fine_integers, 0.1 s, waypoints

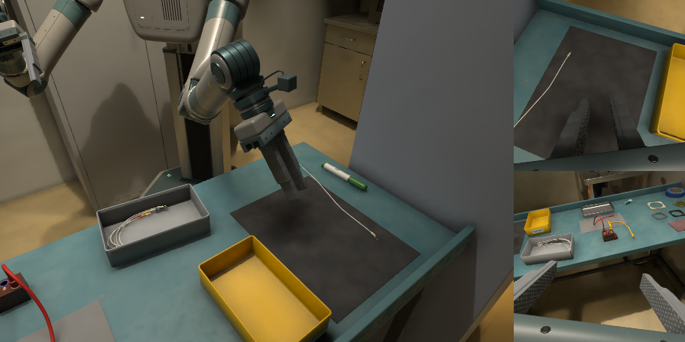R 645 -125 226, 64 57 -51, 54 -81 -23, 128. L 676 531 106, 18 52 -84, 97 -22 8, 31. Camera 1178 566 505, -79 -18 -58, -23 97 2
64493,-12540,22561,-23216,-5341,-11891,12800,67608,53127,10621,-21309,-17491,-7004,3115

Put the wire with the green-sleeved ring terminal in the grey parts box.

64488,-12592,22547,-23220,-5350,-11902,12800,66203,58951,10393,-23668,-14800,-7208,3515
